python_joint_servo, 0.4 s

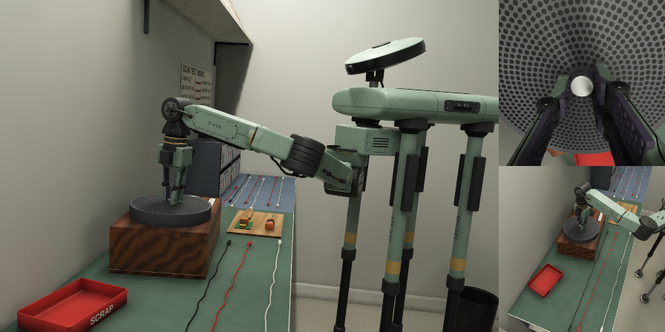R joints -50 106 78 83 75 101 96, 783 57 180, 3 -2 -100, -74 67 -4, 22. Torso joints 611. Base. Camera 865 1229 462, -25 -96 -15, -97 24 7
arm.servo_j([-0.878, 1.847, 1.359, 1.452, 1.315, 1.764, 1.668])
arm.gripper.move(0.022)
torso.move(0.611)
base.move(0.000, 0.000, 0.000)

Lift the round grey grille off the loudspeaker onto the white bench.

arm.servo_j([-0.908, 1.849, 1.360, 1.478, 1.306, 1.795, 1.687])
arm.gripper.move(0.014)
